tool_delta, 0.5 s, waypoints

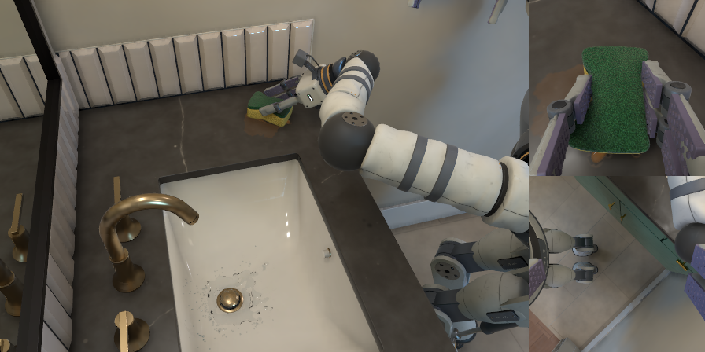R 320 378 717, -18 90 -39, -86 5 51, 120. L 19 644 814, -77 58 27, 33 0 94, 44. Camera 1475, 0 74 67, 100 0 0

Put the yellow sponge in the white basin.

R500500500 L489441488508499494497
